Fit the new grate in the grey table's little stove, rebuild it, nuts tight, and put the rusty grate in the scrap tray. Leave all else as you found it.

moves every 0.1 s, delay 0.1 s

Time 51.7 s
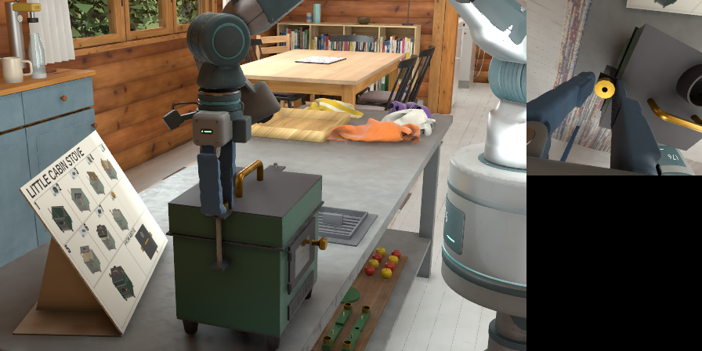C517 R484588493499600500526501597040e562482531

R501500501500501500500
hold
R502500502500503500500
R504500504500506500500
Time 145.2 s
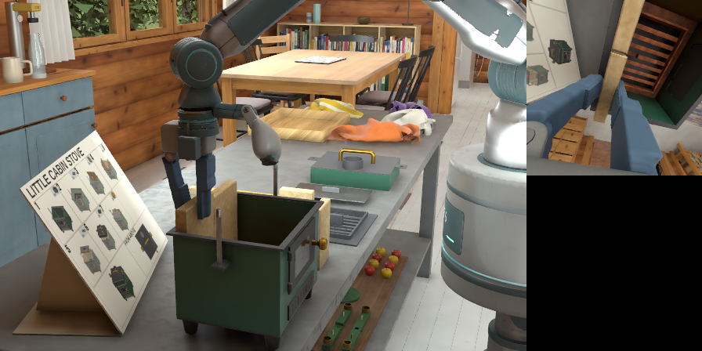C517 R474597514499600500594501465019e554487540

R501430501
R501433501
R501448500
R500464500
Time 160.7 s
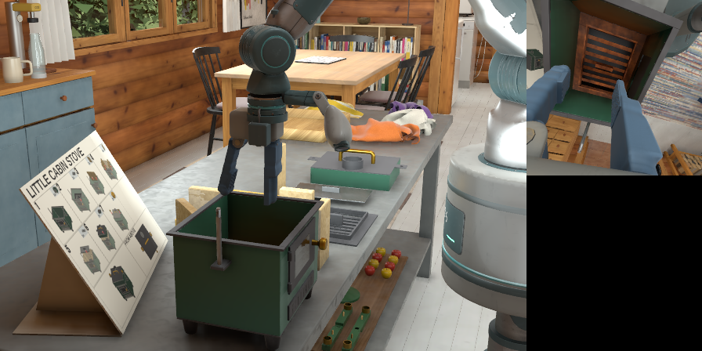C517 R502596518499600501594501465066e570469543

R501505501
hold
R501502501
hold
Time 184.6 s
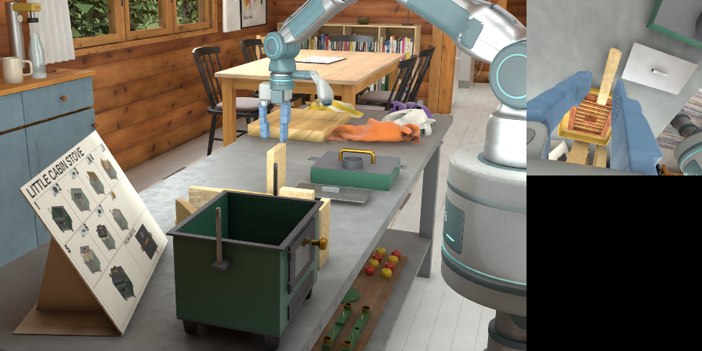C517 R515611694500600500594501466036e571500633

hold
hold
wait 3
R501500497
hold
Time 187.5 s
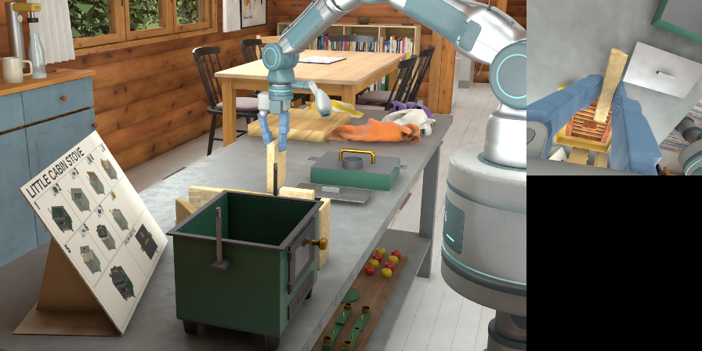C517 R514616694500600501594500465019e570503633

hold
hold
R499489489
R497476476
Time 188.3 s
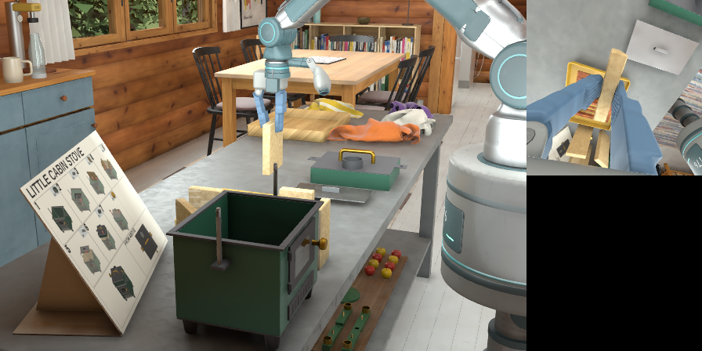C517 R510596676499600502594501465019e572487622

R489432429
R489440429
R488457429
R488474428
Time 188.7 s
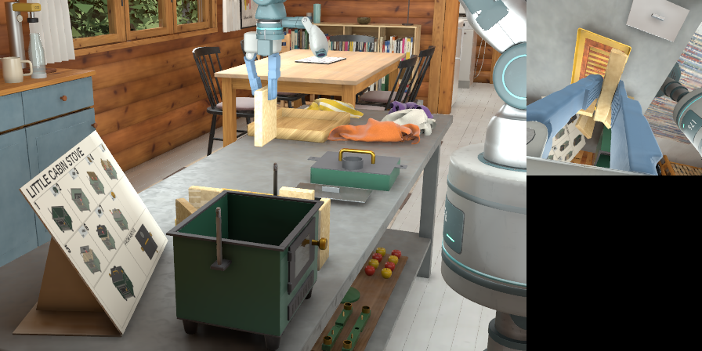C517 R505571648499600502594501465019e578469602

R489489428
R489495428
R489499428
R488499429
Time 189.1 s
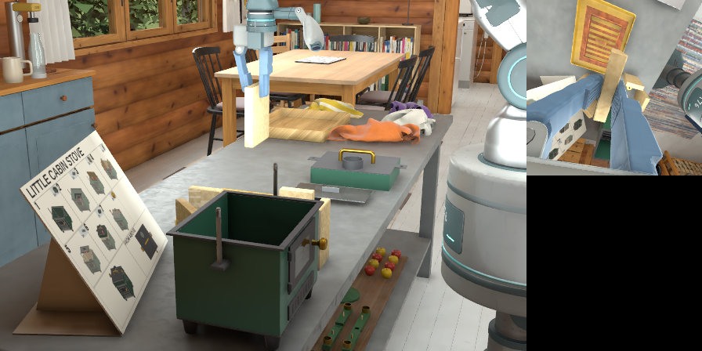C517 R500567619499600502594501465019e580462588

R488499429
R488499429
R489500428
R489500428
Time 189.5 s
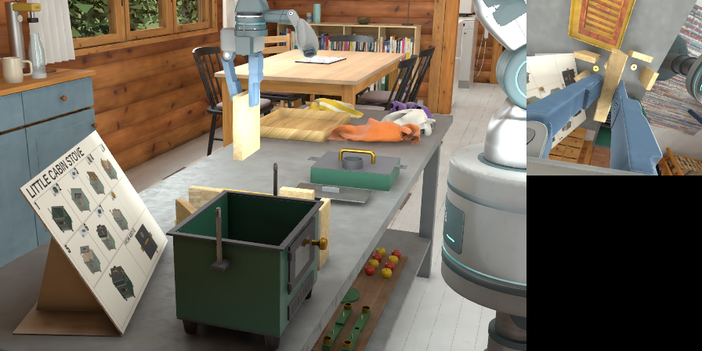C517 R494567591499600501594501465019e579461577

R488499428
R488499429
R488499429
R488499431
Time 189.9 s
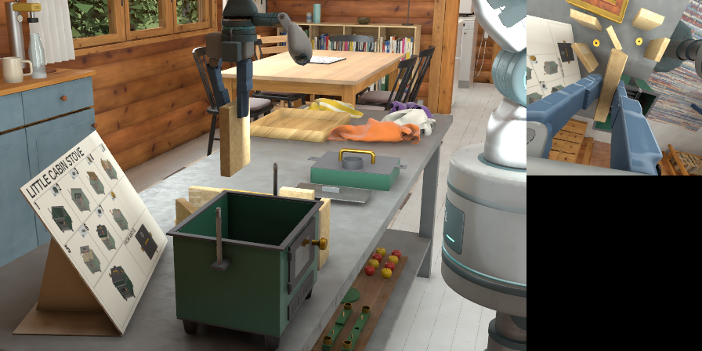C517 R489567563499600501594501465019e576462566

R490500439
R492501451
R495506470
R498510487
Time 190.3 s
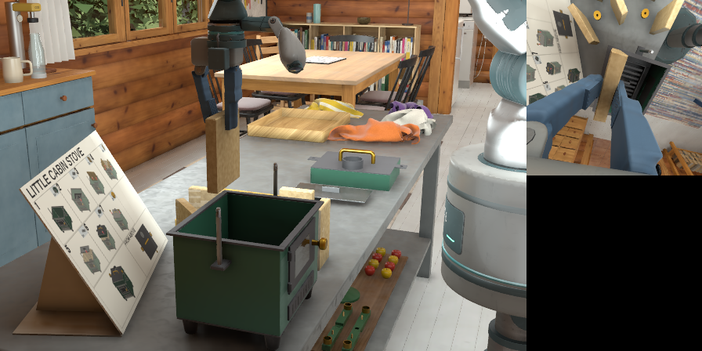C517 R484567540499600501594501465019e572465556

R500511498
R500507501500501501500
R501503501
hold
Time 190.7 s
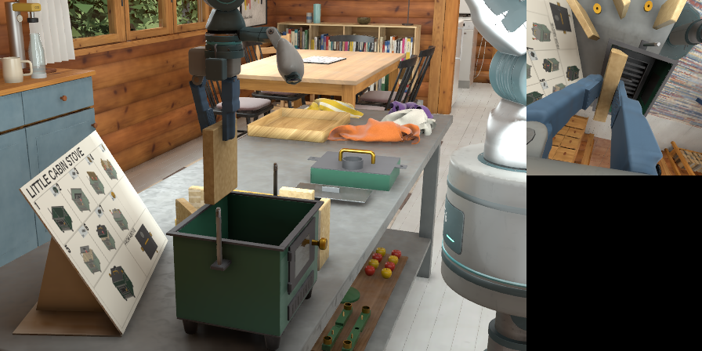C517 R484571538499600501594502465019e570467554

hold
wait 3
R501498502
R501498503
hold
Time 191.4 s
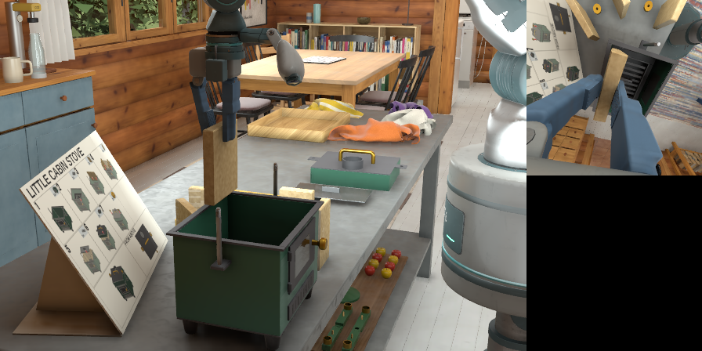C517 R484571538499600501593502465019e570467554

hold
hold
R502511501
R502525501500499500500
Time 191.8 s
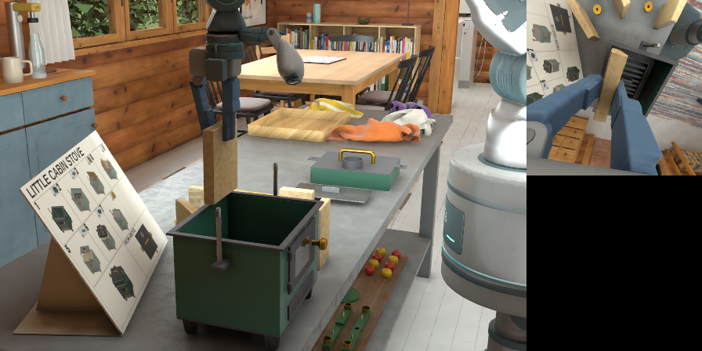C517 R484571538499600501593502465019e570467554

R501537502
R499540503500500501500
R500541505
R500538505
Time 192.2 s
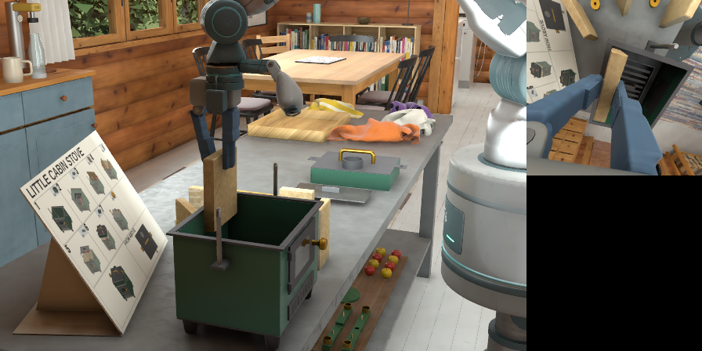C517 R483587539498600501594502465019e565471553

R500532504
R500525502
R500518501
R500513501500500500500
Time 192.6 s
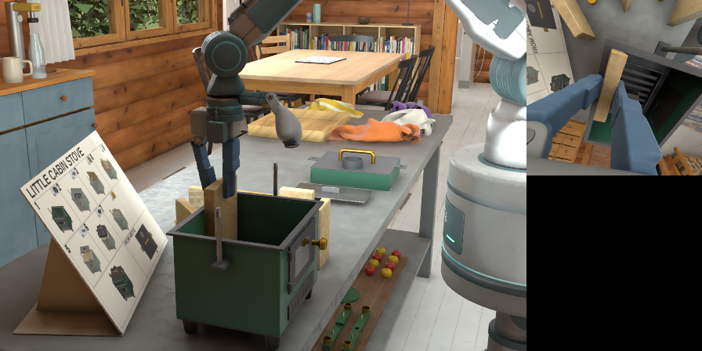C517 R483599540499600501594501465019e559477553

R500507501
hold
hold
R501502501500500500516
hold
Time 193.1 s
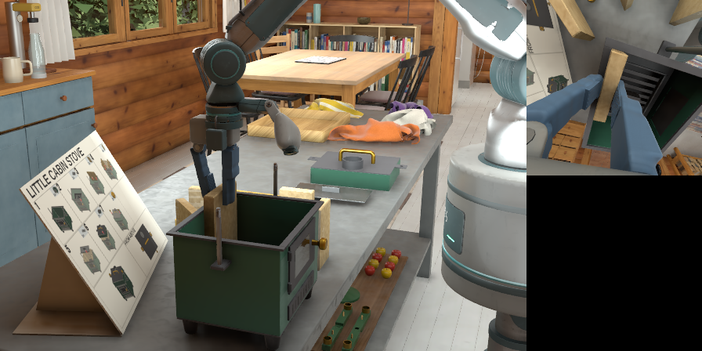C517 R483602540499600500594501465019e557479553

hold
hold
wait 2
R502498501
R504490500
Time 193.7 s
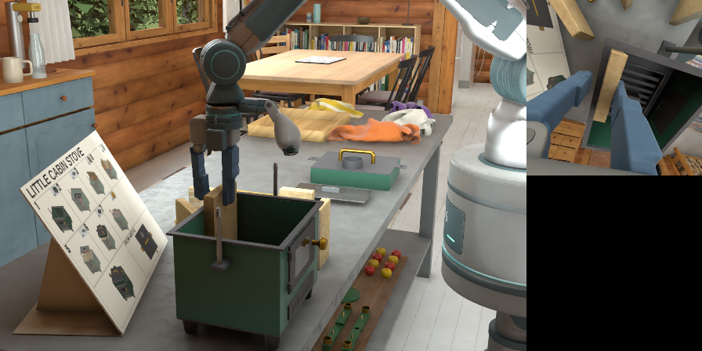C517 R483602540499600500594501465036e557479553

R504478501
R503465502500499500500
R497466510500494500500
R489476522500486500500
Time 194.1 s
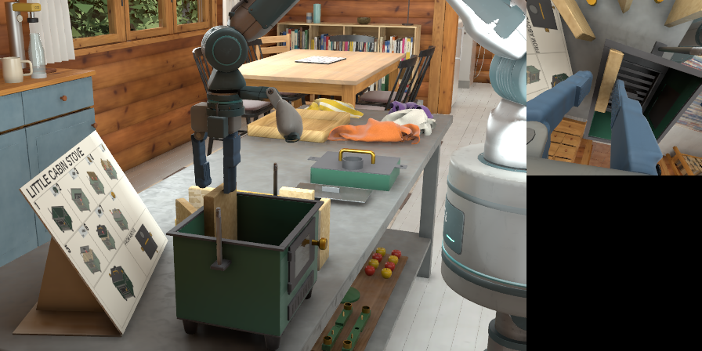C517 R484594540499600501594501466036e561475553

R481491536500477500500
R475498547500470500500
R472508554500466500500
R471519556500465501500
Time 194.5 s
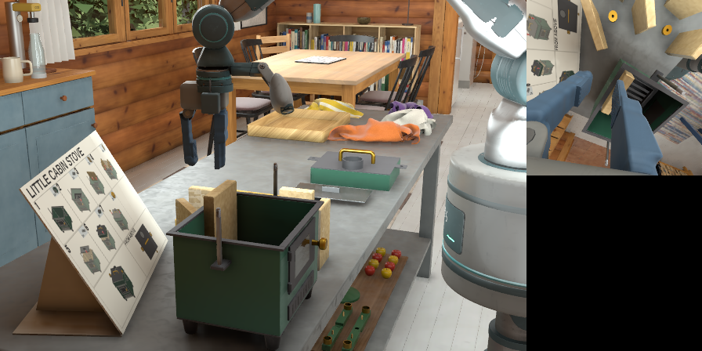C517 R477588552499600500600501494036e560475560

R475534549501469501500
R481547538501476501500
R488549523501484501500
R495541511
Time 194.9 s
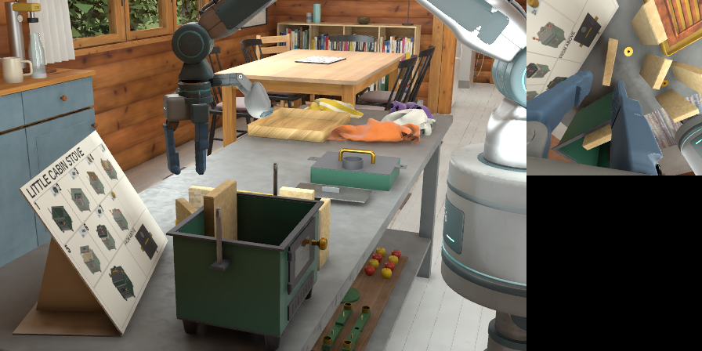C517 R467599572499600500593501536036e550487569

R500526503501498501500
R502515499
R501507499
hold
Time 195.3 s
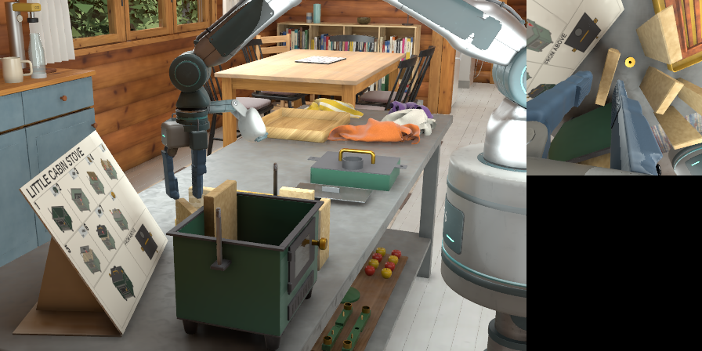C517 R465611575499600500591501542036e545494571

hold
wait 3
R501501499
R501501498
hold
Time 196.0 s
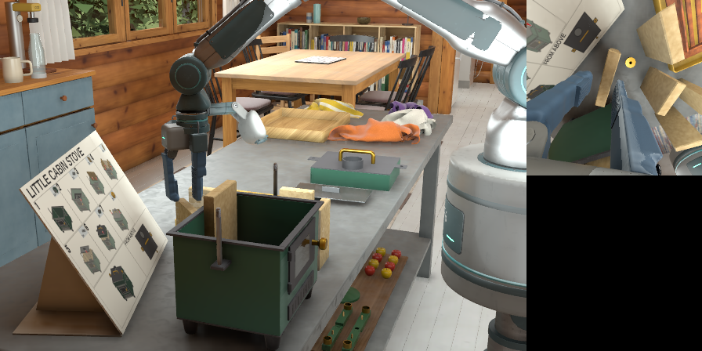C517 R465612575499600500591501542036e545494571

hold
R502500500
hold
R501502500
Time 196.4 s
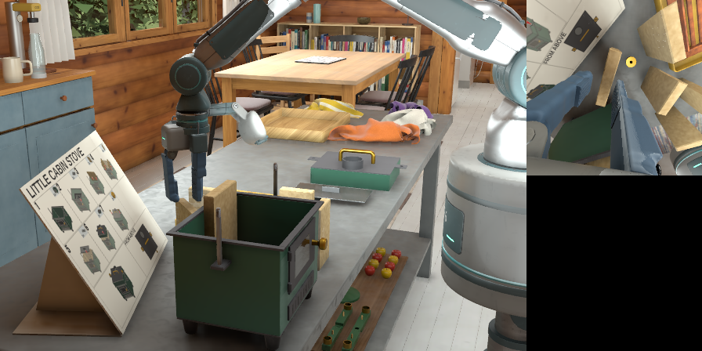C517 R465612575499600500591501542036e545494570

R501515501
R501528501
R500528500
R497516499
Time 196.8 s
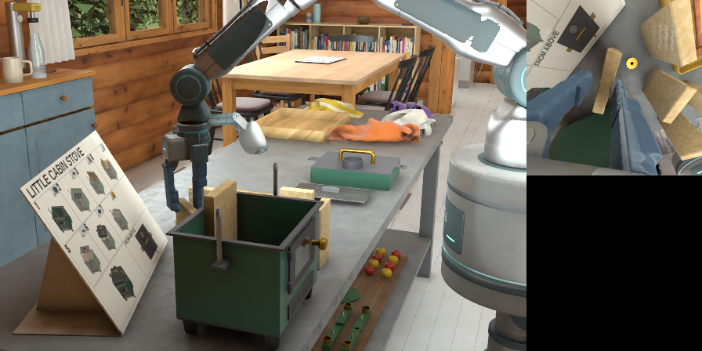C517 R465619575499600500591501542036e543497571

R498505498
R500502499
hold
R501501500500501500464
R501500500
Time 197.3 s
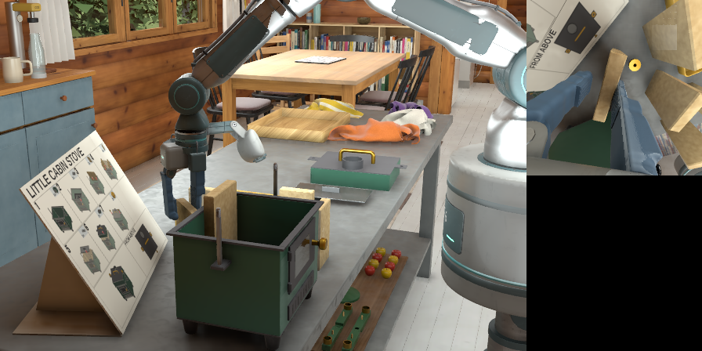C517 R464622574499600500591501542036e541500570

hold
hold
hold
hold
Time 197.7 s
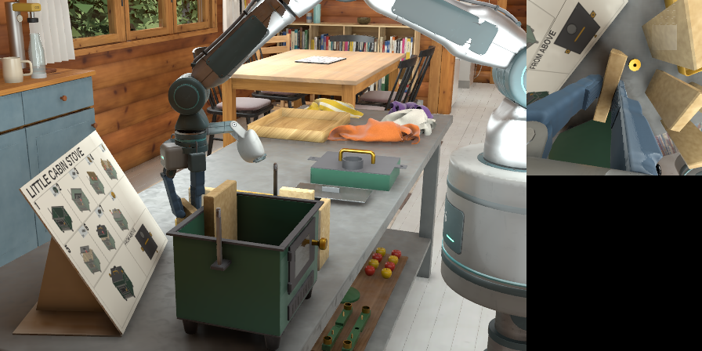C517 R464622574499600500591501542019e541500570

R501499500
R501493500
R501487500
R501481500
R501480500
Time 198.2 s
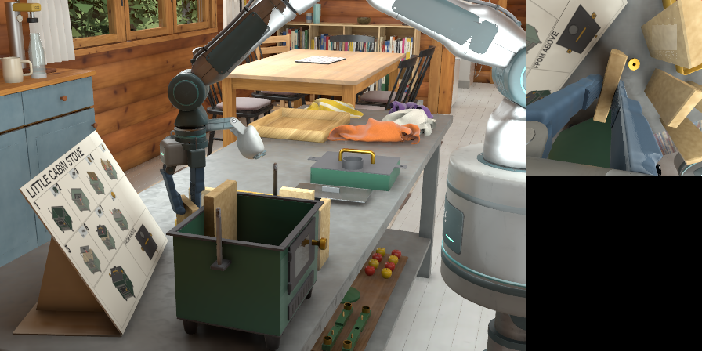C517 R464619574499600500591500542019e542499570

R500485500
hold
hold
hold
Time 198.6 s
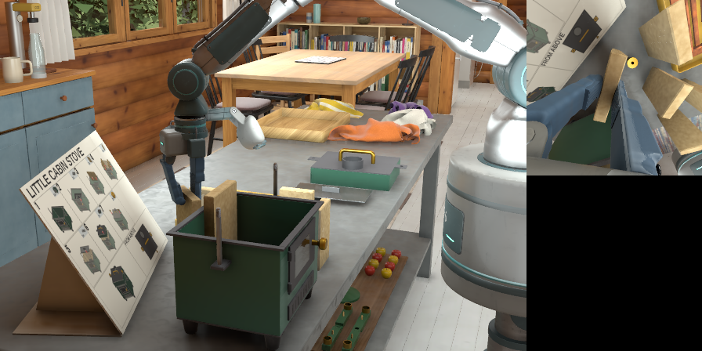C517 R464615574499600500591501541019e544496570

hold
R501488500
R501476500
R501456499
R502442495500502501500
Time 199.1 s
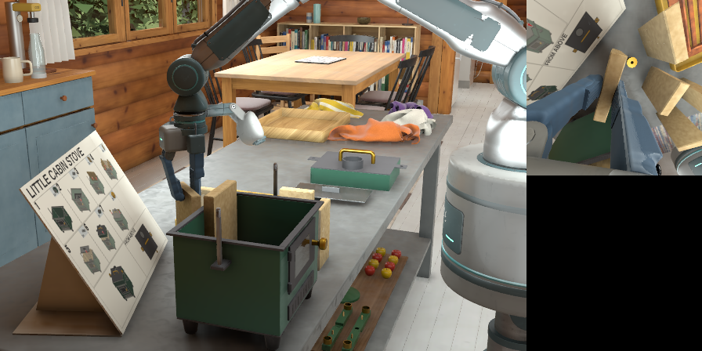C517 R464611574499600500591501541019e545494570

R504431480500507501500
R507428464500513500500
R510428446500519500500
R512431435500523500500
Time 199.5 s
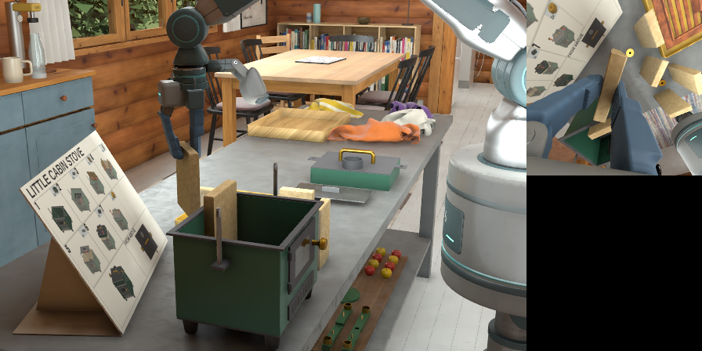C517 R466586568499600501594501533019e553482566

R514443429499525500500
R514457429499525501500
R514476430499525500500
R513489432499525500500
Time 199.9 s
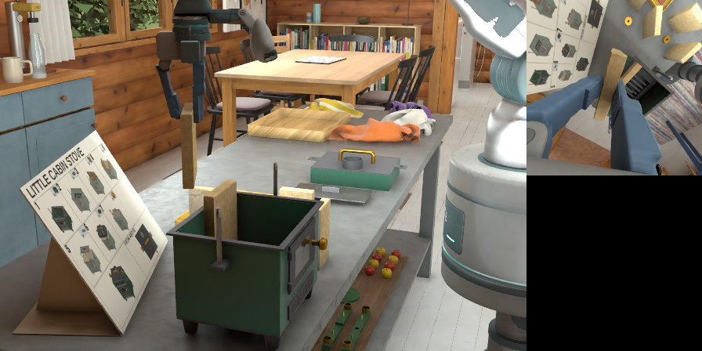C517 R470563541499600501600501499019e562474555

R512498440499522500500
R510500453499517501500
R507505472499510501500
R504510489499505500500
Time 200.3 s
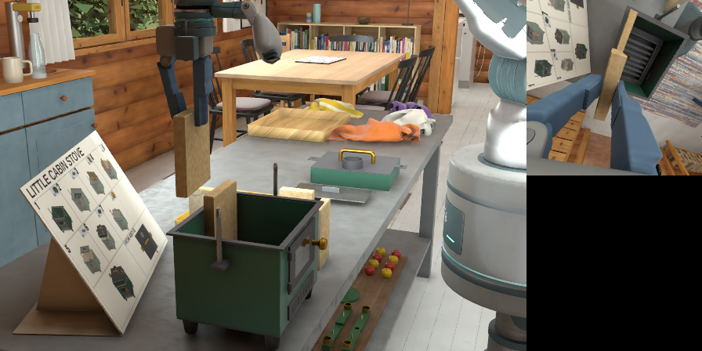C517 R474560516499600501595501469019e564475544

R502511499
R501508501
R501503501
hold
